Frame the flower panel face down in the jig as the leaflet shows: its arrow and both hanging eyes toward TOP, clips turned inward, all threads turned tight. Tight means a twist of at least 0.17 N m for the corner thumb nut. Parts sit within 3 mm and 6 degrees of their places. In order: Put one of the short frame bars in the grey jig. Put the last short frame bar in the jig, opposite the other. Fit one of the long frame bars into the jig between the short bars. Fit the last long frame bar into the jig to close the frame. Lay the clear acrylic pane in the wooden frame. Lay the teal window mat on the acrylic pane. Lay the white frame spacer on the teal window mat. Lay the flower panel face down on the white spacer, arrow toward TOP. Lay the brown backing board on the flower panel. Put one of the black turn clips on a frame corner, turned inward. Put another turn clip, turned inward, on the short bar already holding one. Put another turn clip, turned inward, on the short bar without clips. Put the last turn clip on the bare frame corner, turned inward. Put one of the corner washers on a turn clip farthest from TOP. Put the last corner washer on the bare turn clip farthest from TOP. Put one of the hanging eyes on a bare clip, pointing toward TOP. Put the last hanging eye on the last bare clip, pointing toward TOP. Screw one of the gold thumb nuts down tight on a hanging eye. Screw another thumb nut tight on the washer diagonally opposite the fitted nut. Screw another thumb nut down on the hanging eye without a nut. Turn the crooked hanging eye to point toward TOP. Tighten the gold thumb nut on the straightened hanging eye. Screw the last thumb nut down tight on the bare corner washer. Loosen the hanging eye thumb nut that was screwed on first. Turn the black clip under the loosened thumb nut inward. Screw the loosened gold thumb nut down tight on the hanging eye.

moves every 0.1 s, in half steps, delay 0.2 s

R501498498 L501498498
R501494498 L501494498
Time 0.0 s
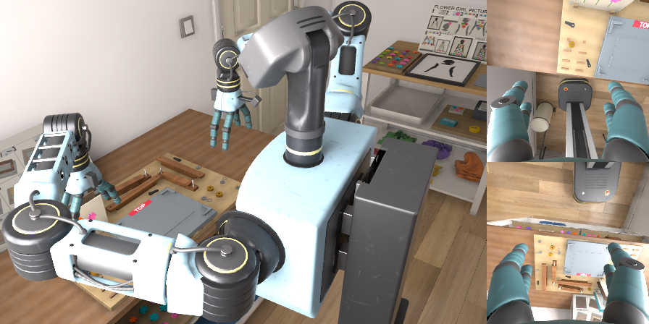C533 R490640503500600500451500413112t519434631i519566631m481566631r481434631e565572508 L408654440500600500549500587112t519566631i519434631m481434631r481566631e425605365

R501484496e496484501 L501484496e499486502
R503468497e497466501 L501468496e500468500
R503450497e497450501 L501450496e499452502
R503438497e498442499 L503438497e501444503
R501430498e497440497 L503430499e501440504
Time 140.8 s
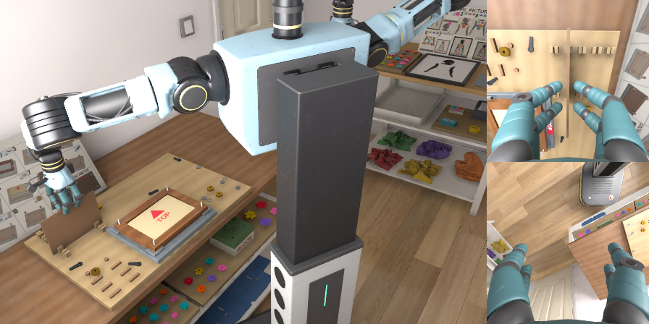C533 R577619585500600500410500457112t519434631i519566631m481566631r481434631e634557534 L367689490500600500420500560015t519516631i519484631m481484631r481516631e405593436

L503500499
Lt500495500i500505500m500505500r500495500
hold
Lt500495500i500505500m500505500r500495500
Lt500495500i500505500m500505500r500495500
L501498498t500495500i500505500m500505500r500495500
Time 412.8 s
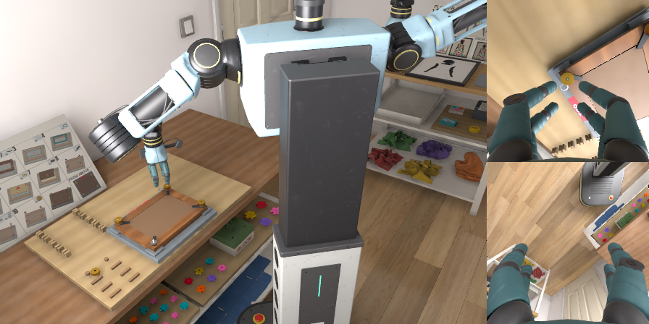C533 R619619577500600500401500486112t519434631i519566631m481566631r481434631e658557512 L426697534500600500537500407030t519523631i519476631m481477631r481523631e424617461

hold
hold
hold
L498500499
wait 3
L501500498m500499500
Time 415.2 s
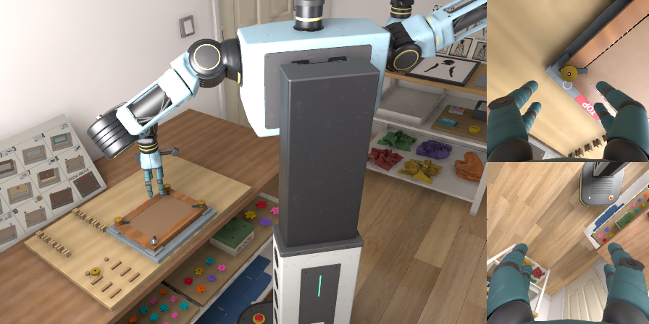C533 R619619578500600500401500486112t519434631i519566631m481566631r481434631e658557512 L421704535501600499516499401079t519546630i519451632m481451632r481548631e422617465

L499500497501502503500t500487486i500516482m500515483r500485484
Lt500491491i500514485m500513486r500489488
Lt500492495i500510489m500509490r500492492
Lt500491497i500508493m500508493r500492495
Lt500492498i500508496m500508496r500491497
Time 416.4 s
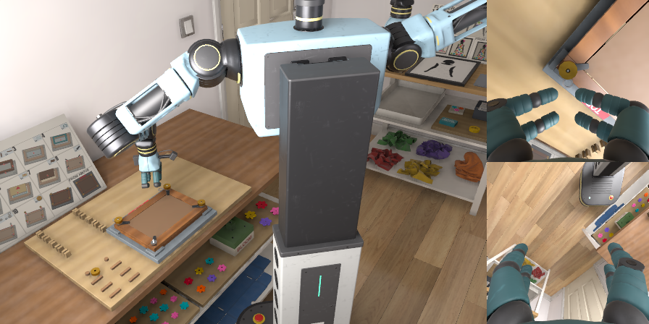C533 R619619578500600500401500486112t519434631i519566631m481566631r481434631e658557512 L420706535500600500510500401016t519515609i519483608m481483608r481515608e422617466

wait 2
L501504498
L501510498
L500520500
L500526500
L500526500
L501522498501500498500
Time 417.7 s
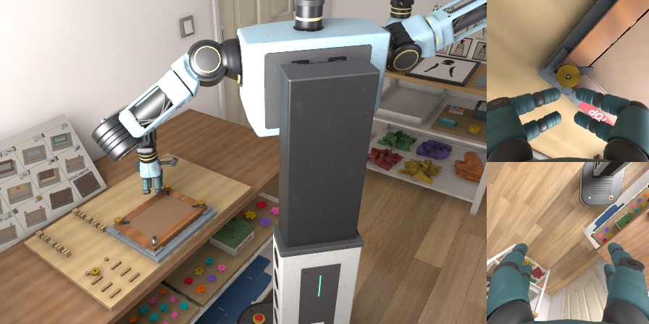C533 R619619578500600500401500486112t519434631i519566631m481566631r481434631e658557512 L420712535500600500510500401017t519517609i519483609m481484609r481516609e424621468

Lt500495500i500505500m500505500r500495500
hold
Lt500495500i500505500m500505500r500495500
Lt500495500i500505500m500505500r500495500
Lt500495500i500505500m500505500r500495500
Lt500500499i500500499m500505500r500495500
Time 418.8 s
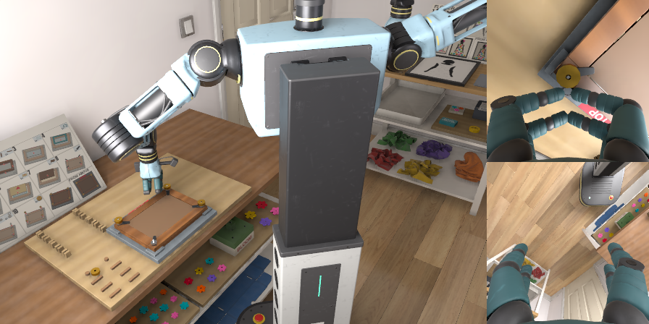C533 R619619578500600500401500486112t519434631i519566631m481566631r481434631e658557512 L420713535501600500510500401007t519511609i519488609m481493610r481507609e424621468

hold
L499500502500506500500
L499500504500514500500
L500500506500522500500
L501502509499528502500
L501502511500532500500
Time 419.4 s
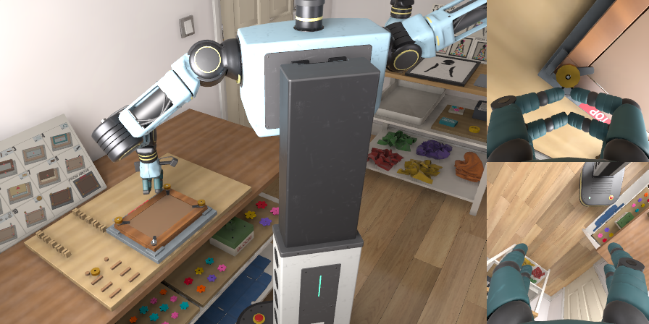C533 R619619577500600500401500486112t519434631i519566631m481566631r481434631e658557512 L420712535501600500507500400006t519511610i519488610m481493608r481506607e423621468

L501500511500532500500
L501500511500532500500
L501500509500532500500
L503500509500534500500
L503502509500532500500
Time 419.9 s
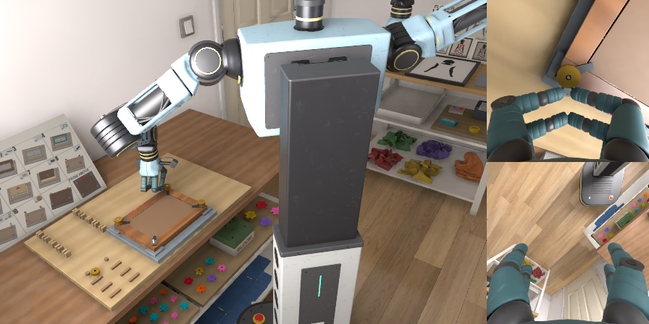C533 R619619577500600500401500486112t519434631i519566631m481566631r481434631e658557512 L420712537500600500485500401006t519510610i519488610m481493608r481506607e422620471

L503502509500532500500
L503500509502532501500
L503500509502532501500
L505500510500532500500
L504502508500528500500
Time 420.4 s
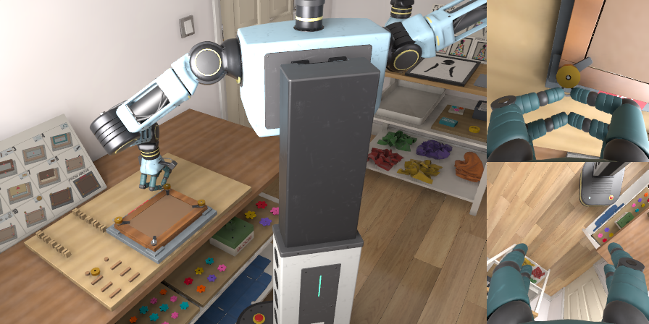C533 R619619577500600500401500486112t519434631i519566631m481566631r481434631e658557512 L421712540500600500458500409006t519510610i519488610m481493608r481506607e421619474

L504502506500524500500
hold
hold
L500500500500502500500
hold
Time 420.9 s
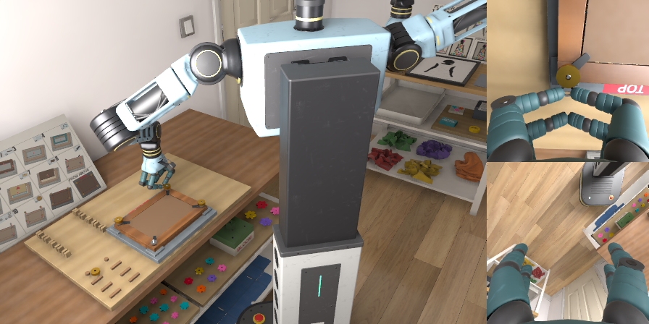C533 R619619577500600500401500486112t519434631i519566631m481566631r481434631e658557512 L422712542500600500443500418006t519510610i519488610m481493608r481506607e420619476

hold
Lt500497498i500505497r500499499
Lt500499499i500502499m500501500
Lt500501500i500499500m500499500r500501500
Lt500503500i500497500m500497500r500503500
Lt500505500i500494500m500495500r500505500
Lt500507500i500494500m500492501r500508501
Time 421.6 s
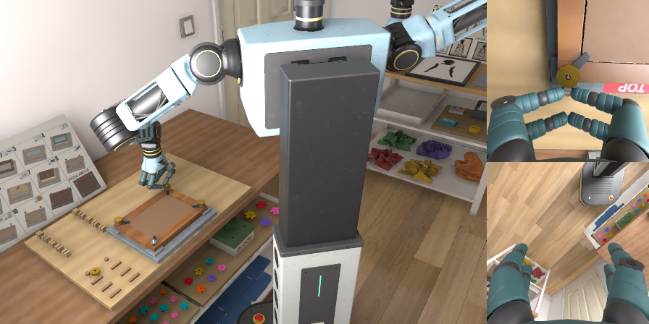C533 R619619577500600500401500486112t519434631i519566631m481566631r481434631e658557512 L422712542500600500443500418007t519511610i519488610m481493608r481507608e420619476

Lt500504499i500498499m500493501
Lr500505501
hold
Lt500499500
Lm500499500
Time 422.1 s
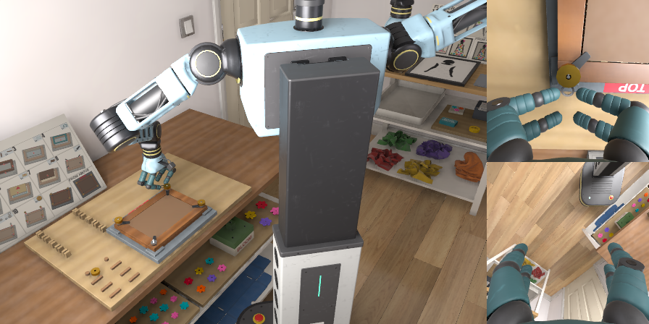C533 R619619578500600500401500486112t519434631i519566631m481566631r481434631e658557512 L422712542500600500443500418018t519517609i519483609m481484609r481516609e420619476

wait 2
L501492498
L501484498
L501472498
L499466497
L501466498
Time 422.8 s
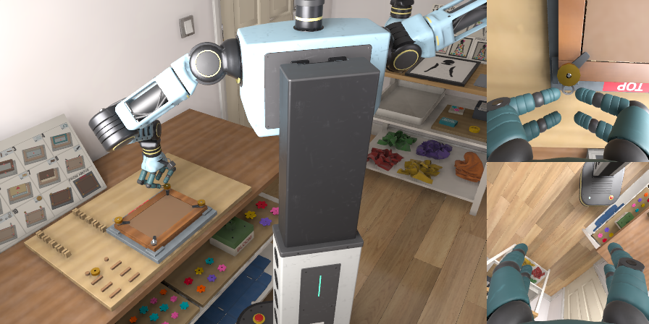C533 R619619578500600500401500486112t519434631i519566631m481566631r481434631e658557512 L422711542500600500443500418017t519516609i519483609m481483609r481516609e420619476

L501472498
hold
L501492498
hold
hold
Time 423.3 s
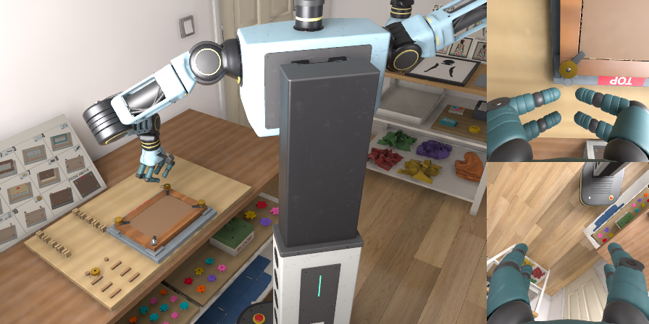C533 R619619578500600500401500486112t519434631i519566631m481566631r481434631e658557512 L422705542500600500443500418017t519516609i519483609m481483609r481516609e417614475

hold
L501492498
L501484498
L499470497
L499462497
L501460498
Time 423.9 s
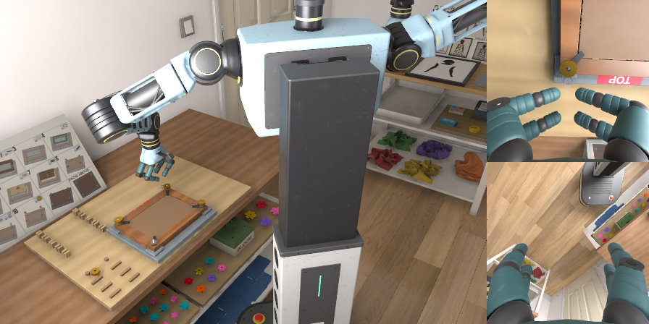C533 R619619578500600500401500486112t519434631i519566631m481566631r481434631e658557512 L422704542500600500443500418017t519516609i519483609m481483609r481516609e417613475

L501468498
L501480498
hold
hold
hold
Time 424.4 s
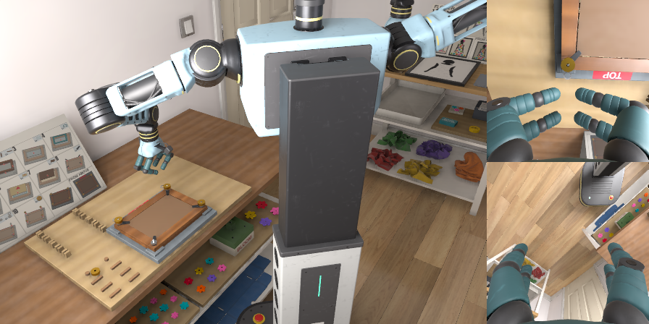C533 R619619578500600500401500486112t519434631i519566631m481566631r481434631e658557512 L422697542500600500443500418017t519516609i519483609m481483609r481516609e415606475

hold
Lt500506507i500495507m500495507r500506507
Lt500520518i500480519m500479519r500521519
Lt500536521i500462522m500462522r500538522
Lt500540513i500461515m500461515r500539515
Lt500527505i500468505m500468505r500532505
Lt500515500
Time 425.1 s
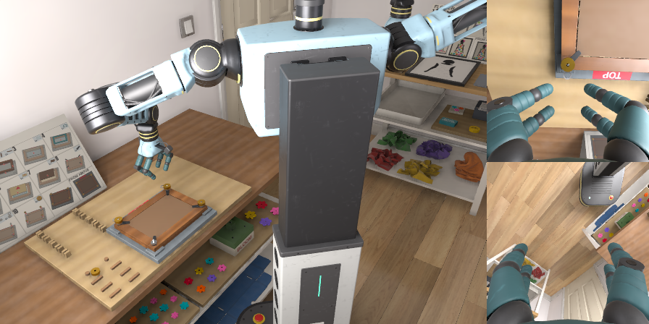C533 R619619578500600500401500486112t519434631i519566631m481566631r481434631e658557512 L422697542500600499443500418054t519536627i519466626m481466626r481534626e415606475

hold
hold
L504500495500490500500t500495500i500506500m500506500r500493500
L505502491500476500500t500488500i500512500m500512500r500487500
L510504482500450500500m500512500r500488500
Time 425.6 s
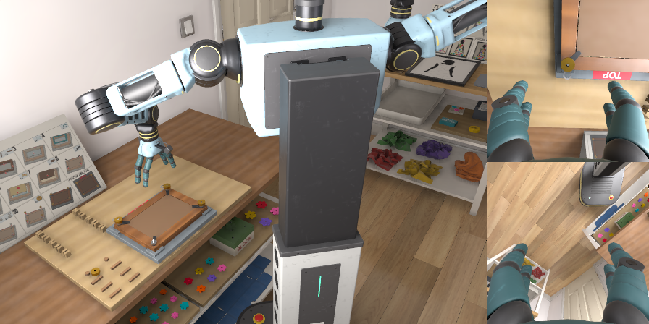C533 R619619578500600500401500486112t519434631i519566631m481566631r481434631e658557512 L422697542500600499443500418112t519566631i519434631m481434631r481566631e415606475

L513506475502426501500t500490499i500510499m500511499r500489499
L516508470502408501500t500490500i500510500m500511500r500489500
L516510470500404500500t500489500i500511500m500511500r500488500
L513508475500420500500t500488500i500512500m500512500r500488500
L508506482500444500500t500489500i500511500m500511500r500488500
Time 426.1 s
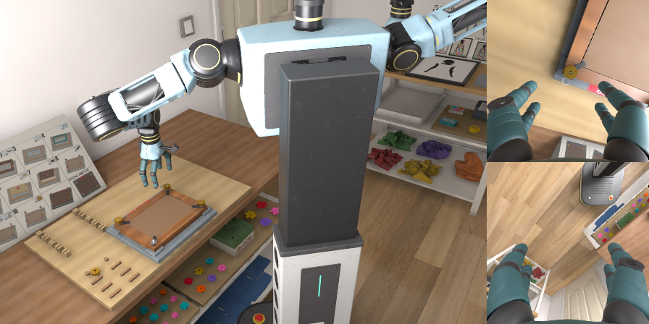C533 R619619578500600500401500486112t519434631i519566631m481566631r481434631e658557512 L424698538500600500486500401081t519548631i519451631m481451631r481548631e418611468

L506502489500470500500t500489500i500511500m500511500r500488500
Lt500488500i500511500m500512500r500488500
Lt500489500i500512500m500512500r500489500
L501500498t500494500i500510500m500505500r500495500
L501500498500500500500t500496500i500506500m500506500r500495500
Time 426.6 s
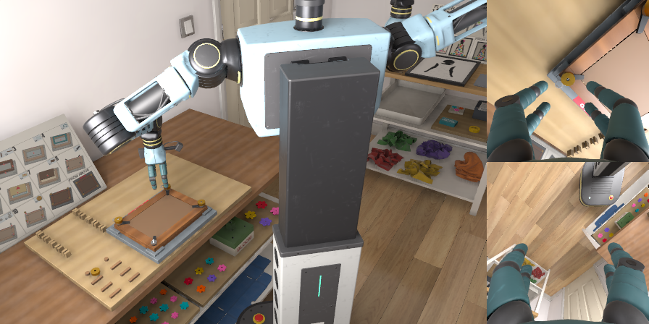C533 R619619577500600500401500486112t519434631i519566631m481566631r481434631e658557512 L426699535500600500519500402051t519532631i519465631m481466631r481532631e421614465

Lt500497499i500503499m500504499r500496499
Lt500499500i500502500m500503500r500498500
hold
Li500501500
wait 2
L501504498
L501512498
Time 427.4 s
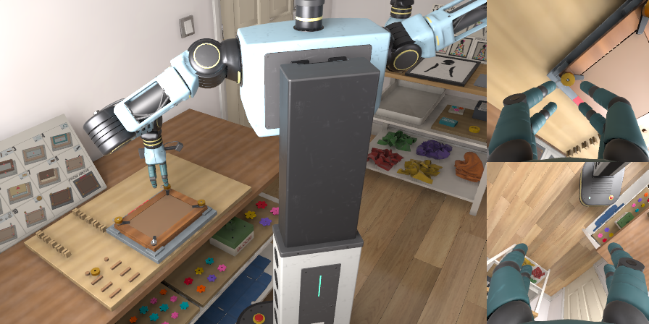C533 R619619578500600500401500486112t519434631i519566631m481566631r481434631e658557512 L426699535500600500520500402033t519525631i519475631m481475631r481525631e421614465

L501524498
L499532497
L499532497
L499526497
L501514498
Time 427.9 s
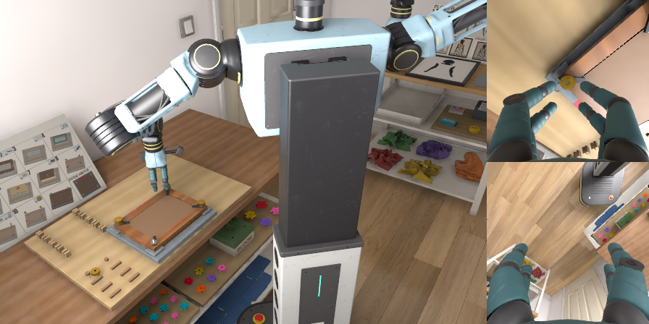C533 R619619578500600500401500486112t519434631i519566631m481566631r481434631e658557512 L426704535500600500520499402033t519525631i519475631m481475631r481525631e422616466

hold
hold
hold
L501498498500496500500t500497499i500504499m500504499r500496499
L501498496500488500500t500493498i500510497m500511497r500490497
L503500492500458500500t500497499i500504499m500505499r500495499
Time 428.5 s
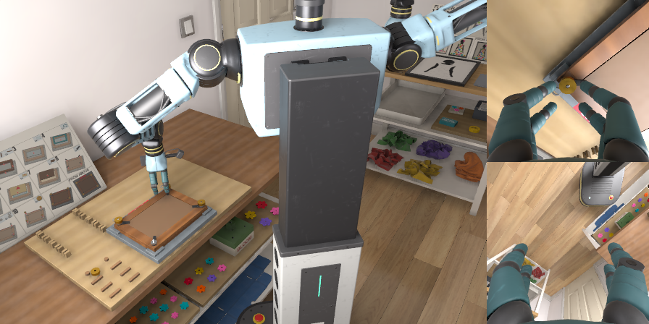C533 R619619578500600500401500486112t519434631i519566631m481566631r481434631e658557512 L426706535500600500520500402033t519525631i519476631m481475631r481525631e422618466

L506500487500426500500t500501501i500498501m500498501r500502501
L509500484502400501500t500503501m500495501
L512500483499396502500t500497501i500502501m500503501r500498501
L508500488499424502500t500495500m500504500
Lt500495500i500505500m500505500r500495500
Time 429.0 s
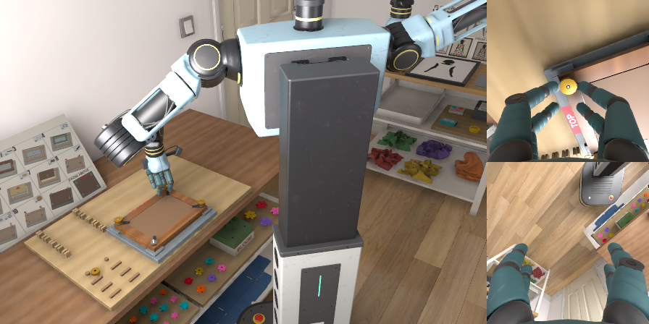C533 R619619578500600500401500486112t519434631i519566631m481566631r481434631e658557512 L427706533501600500561500421028t519522631i519478631m481478631r481522631e426622463

Lt500495500i500500499m500505500r500495500
Lt500499500i500499500m500505500r500495500
Lm500505500r500495500
Lt500500499m500505500r500495500
Lm500505500r500495500
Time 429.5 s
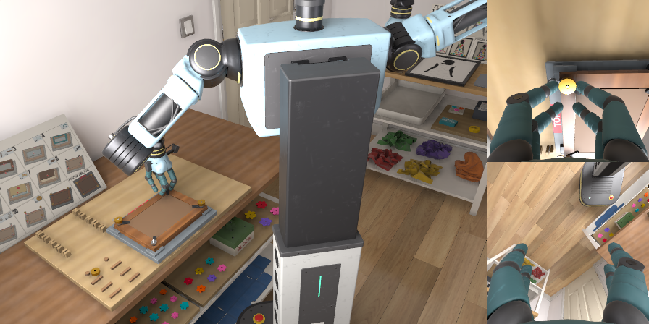C533 R619619577500600500401500486112t519434631i519566631m481566631r481434631e658557512 L428706532500600500579500438022t519518632i519480631m481486631r481515631e431625460

Lm500505500r500495500
Lm500505500r500495500
Lm500505500r500495500
Lt500497499i500505498m500504498r500496498
Lt500490497i500516495m500513493r500486493
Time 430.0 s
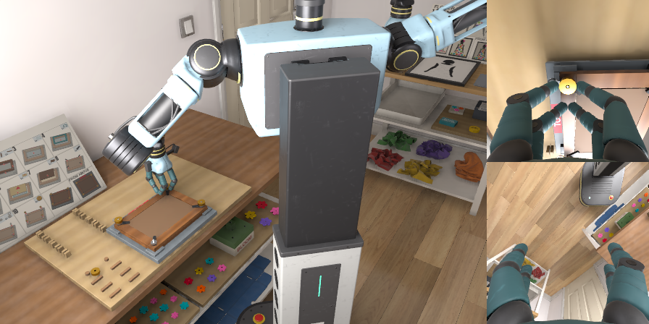C533 R619619577500600500401500486112t519434631i519566631m481566631r481434631e658557512 L428706532500600500578500438023t519519631i519479631m481493631r481508631e431625460

Lt500484493i500525489m500522486r500478486
Lt500487495i500519492m500518490r500482490
L501498498t500486495i500519492m500518490r500482490
Li500520492
Lt500486495i500521491m500519489r500481489
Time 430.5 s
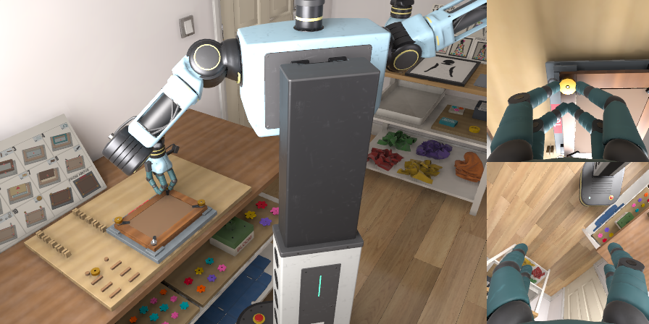C533 R619619578500600500401500486112t519434631i519566631m481566631r481434631e658557512 L428706532500600500578500438018t519517630i519483630m481495630r481505630e431625460

hold
Li500522490m500520488r500480488
L501498498500504500500t500485494i500523490m500521488r500479488
L497498501501526498500
L494498504501550498500i500524489m500522487r500478487
L493498508500568500500t500484494
L493498508502576501500t500484493m500522486r500477486
L495498509502576501500t500482492i500527487m500524484r500475484
L495498509500576500500
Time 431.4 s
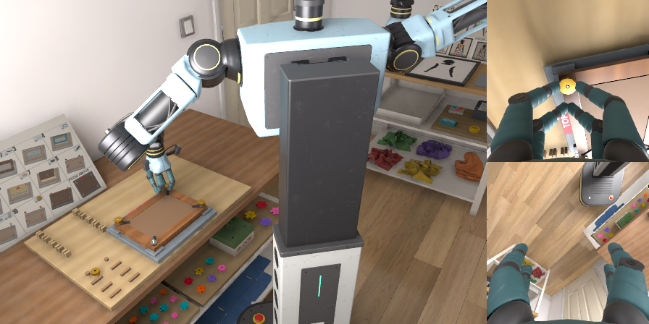C533 R619619577500600500401500486112t519434631i519566631m481566631r481434631e658557512 L427706533500600500562500421018t519517630i519483630m481495630r481505630e428623462

L496498511500576500500
L498498512500578500500
L501498511501578498500
L503498511501576498500
L503498509500576500500
